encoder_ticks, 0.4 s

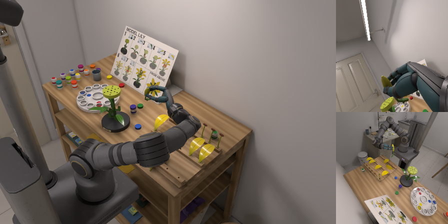R joints 74 58 69 112 52 74 -51, 401 86 299, -53 85 3, 80 49 34, 15, tips 12 27 105, 19 56 107, 4 53 106. Torso joints 591. Base. Camera -238 -669 1022, 54 55 -64, 71 -70 0
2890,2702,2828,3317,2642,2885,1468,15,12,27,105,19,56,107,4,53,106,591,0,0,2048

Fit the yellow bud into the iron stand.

2870,2680,2857,3433,2892,2652,1574,1,13,35,103,18,52,106,4,50,105,591,0,0,2048
